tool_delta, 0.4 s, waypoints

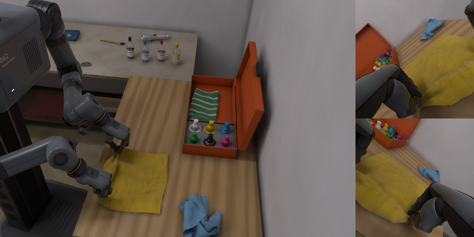R -217 978 694, 0 100 1, 99 0 -11, 0, tips 16 35 124, 24 49 124, 6 48 125, -14 43 56. L -183 978 889, -1 100 1, -99 -1 11, 0, tips 18 -33 122, 23 -47 124, 6 -40 120, -14 -43 56. Base. Camera 1027, 3 67 74, 100 -4 0

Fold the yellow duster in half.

R500519482509500500500t503523492i499489496m500490494r500500500 L498484486491500500500t503475490i499515493m500507495r500500500 B500500500
